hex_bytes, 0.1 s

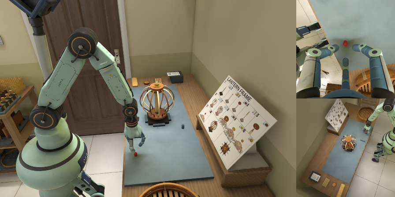R -107 759 767, 1 100 0, 75 -1 -66, 41, tips 0 -28 146, 25 14 146, -25 14 146. Base. Camera 851, -2 52 86, 100 5 0

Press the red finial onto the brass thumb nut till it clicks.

800800800800800800B64800800800800800800800800800800800800
